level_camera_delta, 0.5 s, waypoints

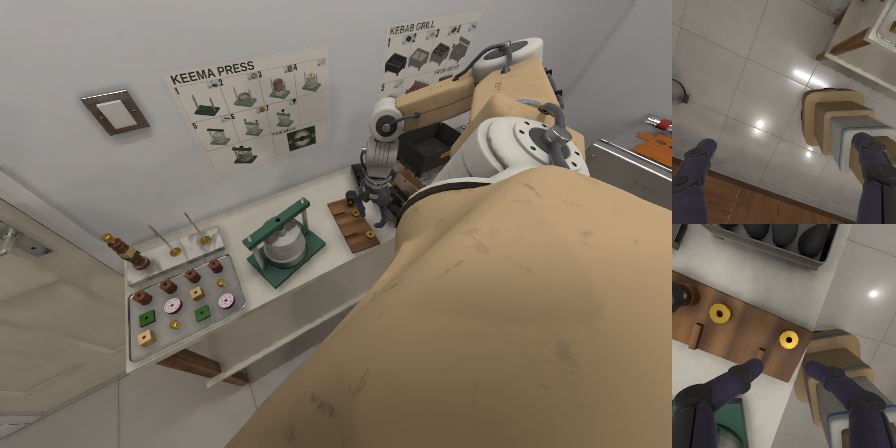R 104 557 458, 0 100 -1, 69 -1 -72, 39, tips 0 -28 146, 0 28 147. L -508 314 -238, 0 100 0, 56 0 83, 126, tips 0 75 146, 0 -74 147. Base. Head -56 52. Camera 660, 0 79 62, 100 0 0

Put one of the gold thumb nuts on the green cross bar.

R513533504500501500501t500500500i500500500 L499500500500500500500 B500500500
